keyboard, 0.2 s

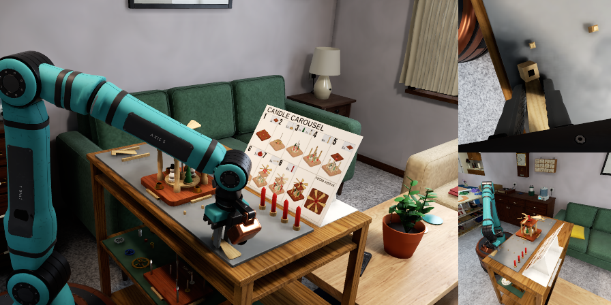R 6 647 996, -9 99 13, 81 0 59, 23. Base. Camera 675, 1 36 93, 100 -4 0

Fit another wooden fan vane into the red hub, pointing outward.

> r13 w1 x13
